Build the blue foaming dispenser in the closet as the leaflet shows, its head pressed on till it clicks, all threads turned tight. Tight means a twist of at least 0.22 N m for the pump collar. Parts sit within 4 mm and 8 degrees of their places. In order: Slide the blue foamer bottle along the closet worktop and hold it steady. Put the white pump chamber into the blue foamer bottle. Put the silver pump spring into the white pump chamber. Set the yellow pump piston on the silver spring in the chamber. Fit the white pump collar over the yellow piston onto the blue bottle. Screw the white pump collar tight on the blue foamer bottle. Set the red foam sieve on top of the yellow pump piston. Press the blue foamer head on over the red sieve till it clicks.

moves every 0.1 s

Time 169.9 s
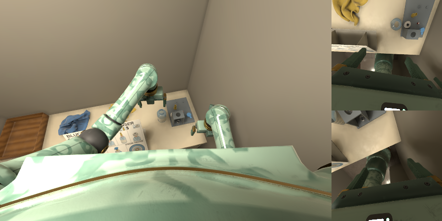C562 R550666304500600501600500505110e557613231 L482645333500600499600500504110e442602275

hold
L499499501500501500500
L497495505501505500500
L492489512503510500500e485492513
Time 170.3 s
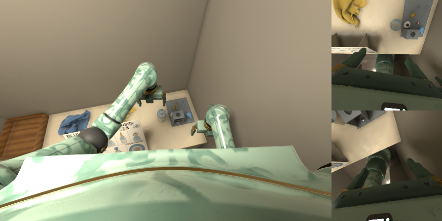C562 R550666304500600500600500505110e557613231 L481643334500600501600500499110e442602275

L486482519504517501500e474485522
L479475525505523502500e467477527
L472470527505527503500e460469530
L463465526503530504500e453461530
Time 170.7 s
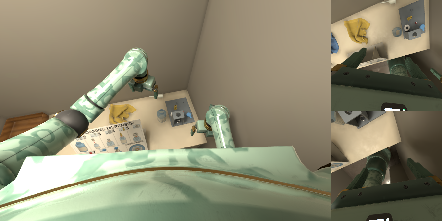C562 R550666304500600500600500505110e557613231 L471632345498600508593505463110e427592286

L455462522501530505500e450453527
L448459518499529506500e448446521
L444458512497527505500e449442513
L442458505495524503500e451442504
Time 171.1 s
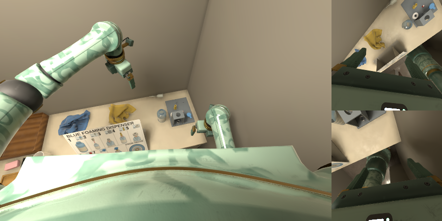C562 R550666304500600500600500505110e557613231 L448614352494599508568510428110e405569295

R500499499 L444459498494520501500e455445495
L449462493494515499500e461450489
L457466490495512498500e468457486
L466473490496509497500e475469484
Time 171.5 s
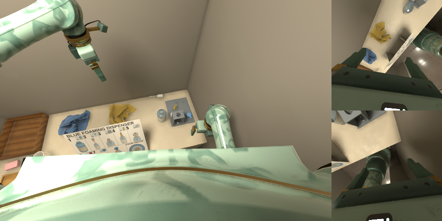C562 R550666304500600500600500505110e557613231 L427598349497600502550503414110e388548291

L476480491497506497500e482478486
L486488494499503498500e490486492
L495495498499501499500
hold
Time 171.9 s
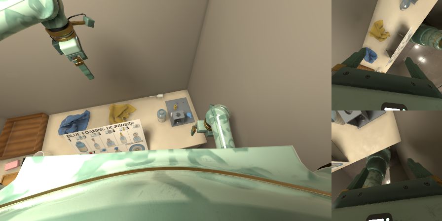C562 R550666304500600500600500505110e557613231 L422594347500600500547500412110e382541287

hold
hold
hold
R498499502501500500500
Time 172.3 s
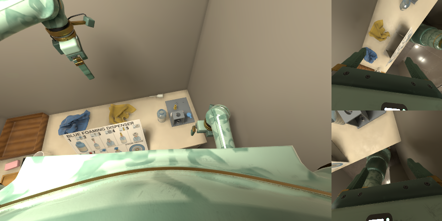C562 R550666304500600501600500505110e557613231 L422594347500600500547500412110e382541287

R491496509503499501500 L500500499
R480492519506498502500e498501510
R467486530510498503500e498501516
R454479539514497504500e496501522
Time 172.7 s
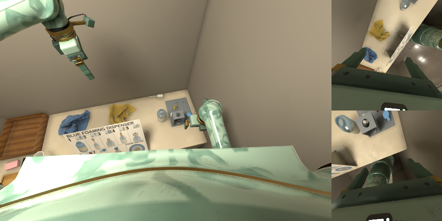C562 R539661314497599512600502508110e556613236 L422594347500600500547500412110e382541287

R442471545517495505500e495500528
R432462547520494506500e495498533
R423454545522492508500e495496535
R416448538524490510500e495495537
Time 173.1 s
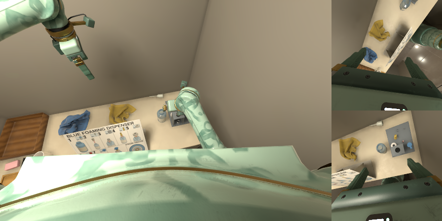C562 R508644334485590540598508520110e553612249 L422594347500600500547500412110e382541287

R413444528525489511500e495493538
R412443516525487512500e496490539
R414445502524484512500e497487539
R419451489522482511500e497485537
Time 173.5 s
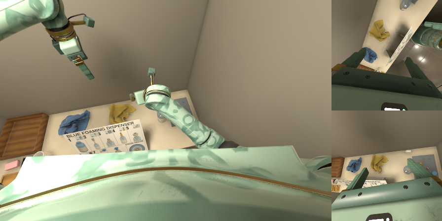C562 R475623339464570562591512540110e550608266 L422594347500600500547500412110e382541287

R427459479520481510500e498484535
R438469473518481508500e499484533
R449478469515481507500e500484529
R460487468512482505500e501484525
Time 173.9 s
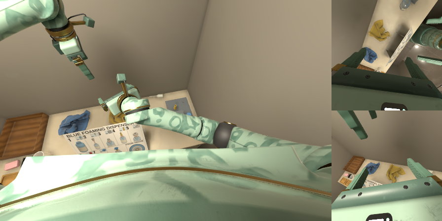C562 R447609328440547564575507566110e549601280 L422594347500600500547500412110e382541287

R470495470510484503500e501485522
R479499474507487502500e501488518
R486501481505490501500e501491513
R492502488503493501500e501494508
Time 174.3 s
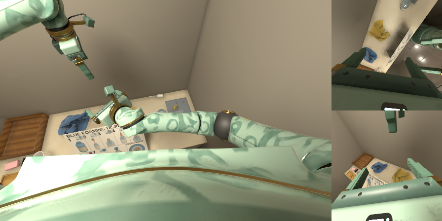C562 R437608318427538556561500579110e548596288 L422594347500600500547500412110e382541287

Re501497503
R500500498
hold
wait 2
B500501497
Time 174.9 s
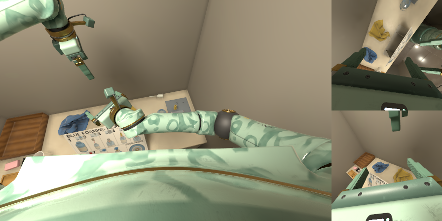C562 R436608316425537554559500581110e549595288 L422594347500600500547500412110e382541287

B500503489
B499506478
B499510468
B499513458
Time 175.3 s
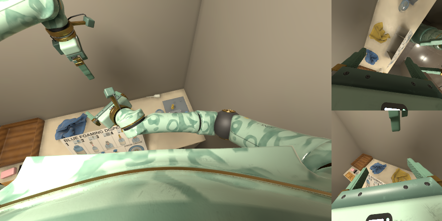C562 R436608316425537554559500581110e548595288 L422594347500600500547500412110e382541287

B500515449
B500517442
B499519436
B499521431
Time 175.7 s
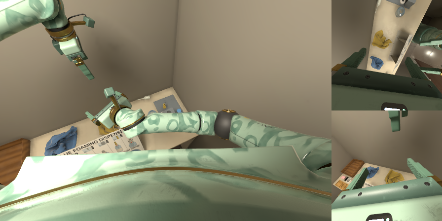C562 R436608316425537554559500581110e549595287 L422594347500600500547500412110e383541289

B499522426
B499523423
B500523422
B500523421
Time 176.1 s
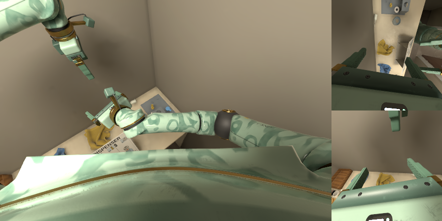C562 R436608316425537554559500581110e549595287 L422594347500600500547500412110e383541290

B499523423
B499522426
B500521430
B500519436
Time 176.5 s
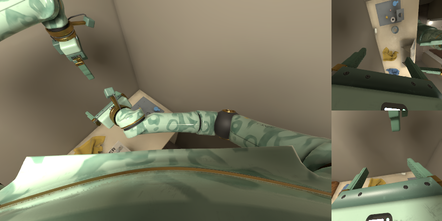C562 R436608316425537554559500581110e549595288 L422594347500600500547500412110e382541287

B499517442
B499515450
B499512459
B499509468
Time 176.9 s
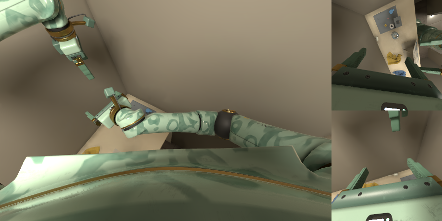C562 R436608316425537554559500581110e549595288 L422594347500600500547500412110e383541286

B500506478
B500504489
hold
hold
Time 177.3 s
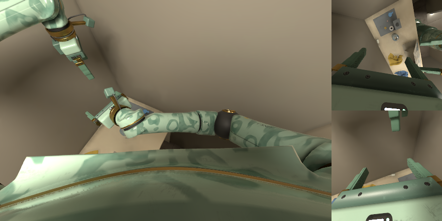C562 R436608316425537554559500581110e549595288 L422594347500600500547500412110e382541286

hold
hold
hold
hold
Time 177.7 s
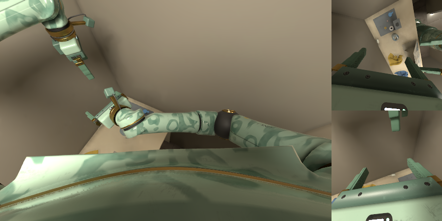C562 R436608316425537555559500581110e549595288 L422594347500600500547500412110e382541287

hold
R500501499 L500501499
R500505499e500505500 L500505499e500505500
R501509500e500510500 L501509500e500509500
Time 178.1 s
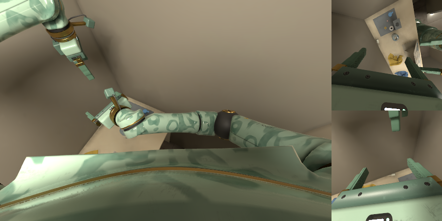C562 R436609316425537554559500581110e549595288 L422595347500600500547500412110e382541287

R501512500e500514501 L500512500e500513500
R500515500e500516501 L500514500e500516500
R500518500e500519500 L500518500e500519500
R500521499e500521499 L500521499e500521500
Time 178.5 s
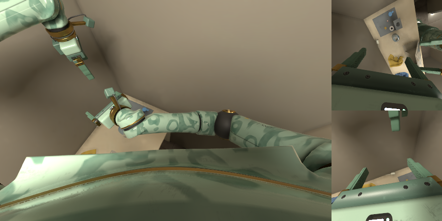C562 R436609316425537554559500581110e549594288 L422595347500600500547500412110e382540286

R500524499e500522499 L500525499e500523500
R500526500e500522498 L501526500e500523500
R500523500e500521499 L501523500e500521500
R500519499e500520500 L500519499e500520500
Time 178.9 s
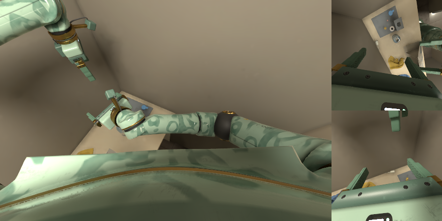C562 R436610316425537555559500581110e549595287 L422596346500600500547500412110e382541286

R501519499e500520500 L500518499e499520500
R500518499e500520501 L500518499e500519500
R500519499e500520501 L500519500e500520501
R500520500e500521500 L500520500e500521501
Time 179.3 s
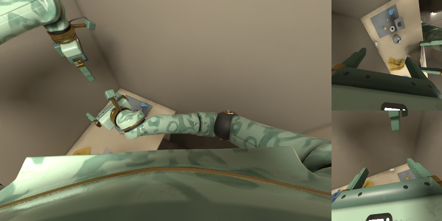C562 R436610316425537554559500581110e549595287 L422596346500600500547500412110e382541286

R500520500e500521500 L501520500e500520501
R500520500e500521500 L501521499e500520500
R501519499e500520500 L500519499e500520500
R501519499e500520500 L500519500e500520500
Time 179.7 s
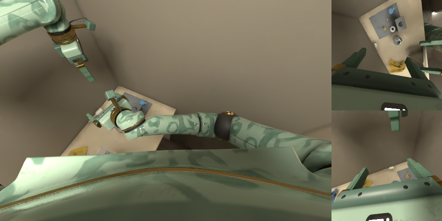C562 R436610315425537555559500581110e549595287 L422596346500600500547500412110e382541286

R500519500e500520501 L500519500e500519501
R500521500e500521501 L500521500e500520501
R500520500e500521500 L500520500e499521501
R500519500e500521500 L501519499e499520501
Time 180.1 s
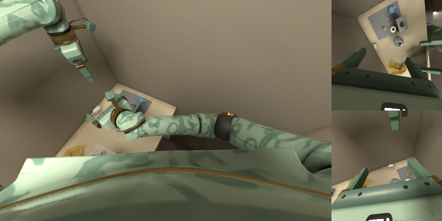C562 R436610315425537554559500581110e549595286 L422596345500600500547500412110e382541285

R500518499e500521501 L501518499e499519501
R500520499e500522501 L500520500e499521501
R500520500e500522501 L500520500e499521501
R501521500e500522501 L500521500e499521501
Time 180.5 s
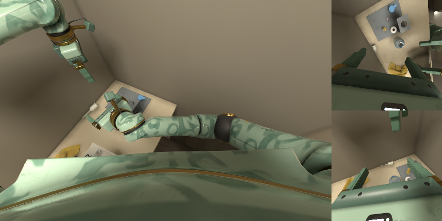C562 R436610314425537554559500581110e549596286 L422596344500600500547500412110e381541285

R501521500e500522501 L500521500e499521501
R500521500e500522500 L500521499e499522501
R500519500e499521501 L500519499e499520501
R500519499e500521501 L500519499e499520501
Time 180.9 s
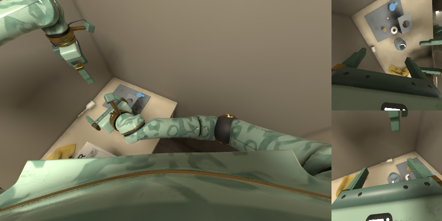C562 R436610312425537555559500581110e549596285 L422596343500600500547500412110e381541284

R500519499e500521501 L500519500e499520502
R500520500e500522501 L500520500e499520502
R500520500e500523501 L501521499e499521502
R500521499e500523501 L501521500e498521502
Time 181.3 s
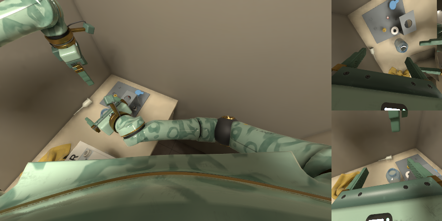C562 R436610311425537554559500581110e549597283 L422596341500600500547500412110e380541283

R500520499e500523501 L500520500e498521502
R501520500e500523501 L500520499e498521502
R501520500e500522501 L500519499e498520502
R500518500e499521502 L500517500e498519502
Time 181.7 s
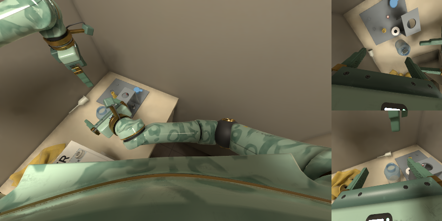C562 R436610309425537554559500581110e549598282 L422596339500600500547500412110e379541281

R500514499e499521503 L500514500e498518502
R500511499e499518503 L500511499e498514502
R500507500e499511502 L500507499e499509501
R500503500e500505500 L501503499
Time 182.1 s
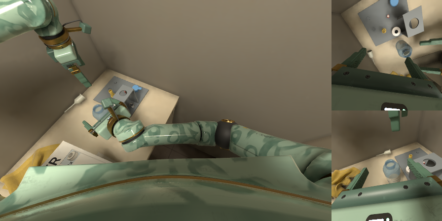C562 R436608307425537554559500581110e549599281 L422594337500600500547500412110e379541280

hold
hold
L500501500
hold
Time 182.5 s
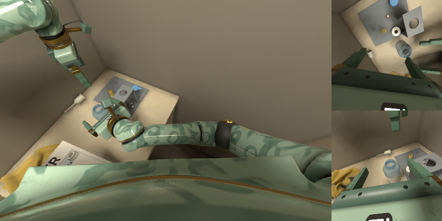C562 R436608307425537554559500581110e548599281 L422594337500600500547500412110e379541280

hold
R500512502499500500478 L492513503499496504460
R500524505498499499500 L483527507498492509460
R503533504497499499500 L477535511497487515460
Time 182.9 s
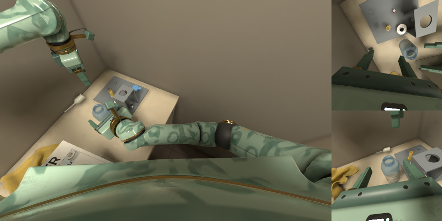C562 R436615308425539553558501581088e549600281 L417602339491600497554502416055e380543282

R505536501496499499500e506502498 L474537512497483520471
R500535502 L474538512498481523500
R493530506500499500500 L474537512500481524500
R487523509503499500500 L473537511501482524500
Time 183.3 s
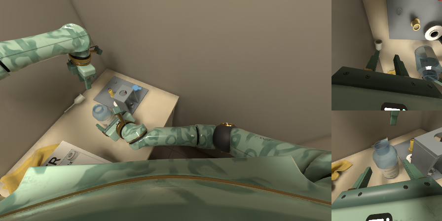C562 R435629310424540552557503582088e549601279 L406618344460591487572521434041e390549291

R483514511504500501500 L473536510502484524500
R484508511503500501500 L475532507503488520500
R488505509 L480527503503492514500
R493502505 L488515500502496507500
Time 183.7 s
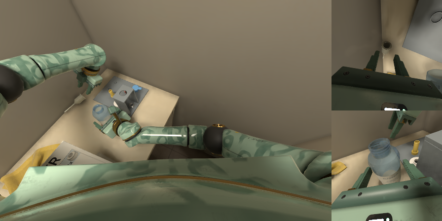C562 R428633315424538553557500582088e541600277 L396632347441579480574541446041e402557297

L496505499
L500500500501500500500
hold
R500500500500500500472
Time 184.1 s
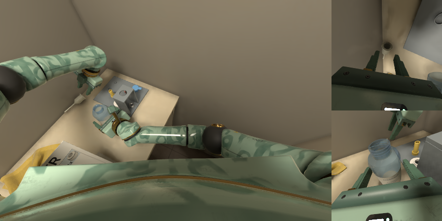C562 R428633315424538553557500582088e540599277 L395632347441578481573542447041e403558297

hold
hold
hold
R502499499 L500500500
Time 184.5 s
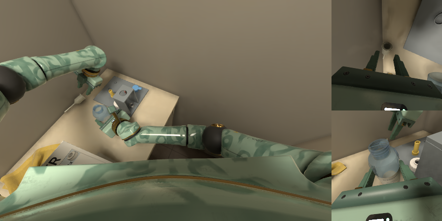C562 R428633315424538553557500582065e540599277 L395632347441578481573542447041e403558297

R508496495 L496504499499500499500
R516493491500500500495e518503503 L493509498499500498500
R524493488500498500500e529503506 L492511498499500498500
R531495486501495500500e537502507 L491511498498500498500
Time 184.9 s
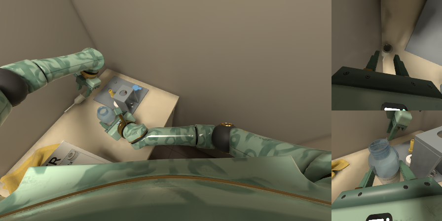C562 R437631311423538551555500583064e548601279 L392636346443580479575539446041e403560296

R535498485501492500500 L492511498
R536499485500491501500 L492511497500500499500
R537501487500491501500 L492511497
R537501490500490500500 L493510497
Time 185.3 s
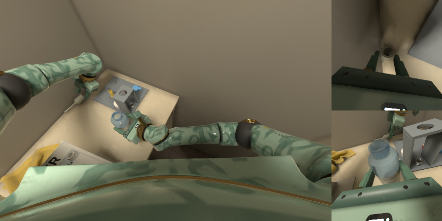C562 R453631305417537541544500590064e567600282 L389641345444580479575538446041e403563295

R535502493500490500500 L495508497500500500500
R531503496500491500500e533485509 L496506498
R523506497e523490504
R514507498500498500500e513497498
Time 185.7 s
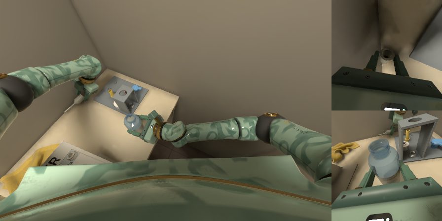C562 R464632303413537532535500594064e581594285 L387643344444580478575538446041e403564295

R507505498500499500500e506501496
hold
hold
hold
L500500500500500500490
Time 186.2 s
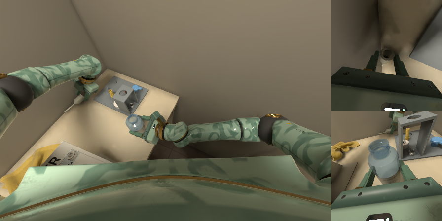C562 R465633303413537532534500594064e583594284 L387643345444580478575538446041e403564295

hold
hold
hold
L504495499499501499491
L512486499499502497500
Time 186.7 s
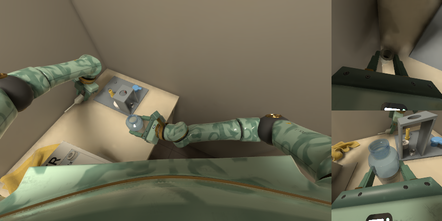C562 R465633303413537532534500594064e583594284 L388643344444580478575537445038e403564295

L522478495497504491500
L531474487494508484500
L536473482492511479500
L538473478492513476500
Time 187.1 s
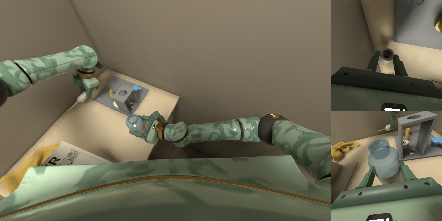C562 R465633303413537532534500594064e583594284 L401632340460589478574517435038e394557291

L539473477493515475500
L539474477494515474500
L540473477495515474500
L540472477497516474500
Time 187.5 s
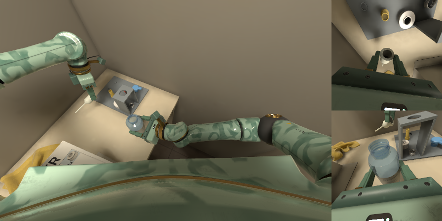C562 R465633303413537532534500594064e583594284 L418620331491597477557486419038e384552284

L540472477499516474500
L540471476500515474500
L539470476501515474500
L540468476503516473500
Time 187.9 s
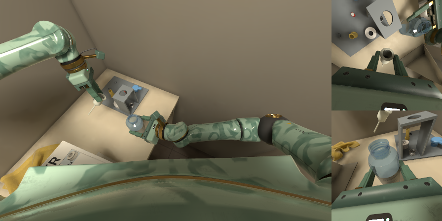C562 R465633303413537532534500594064e583594284 L435608321522595477528471409038e378551277

L540467477504515473500
L539466476505514474500
L539466476507514474500
L539467477509513473500e494504488
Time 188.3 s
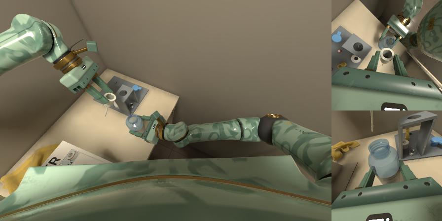C562 R465633303413537532534500594064e583594284 L450595312548585477500473404038e374552271

L537472479509512474500e495506489
L533479482510510476500
L526488486509508480500
L516497491507505486500
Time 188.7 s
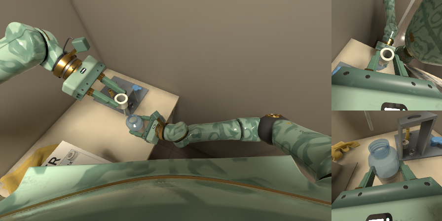C562 R465633303413537532534500594064e583594284 L465584303571566478477492403038e373556267

L507502496504502492500
hold
L501500499
hold
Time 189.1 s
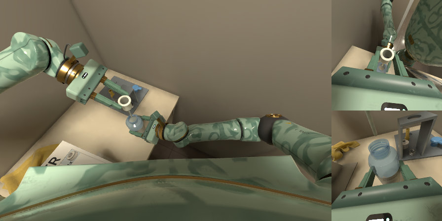C562 R466633303413537532534500594064e583594284 L468584302577560479474500404038e373558265

hold
L498507501500501497500
L495514501500501495500
L495520501498500495500
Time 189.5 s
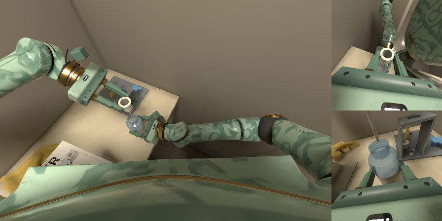C562 R466633303413538532534500594064e583594284 L467587302579557478473501404038e372560263

L497524500495499495500
L499526500493500495500
L500527501493500495500
L500525500494500496500
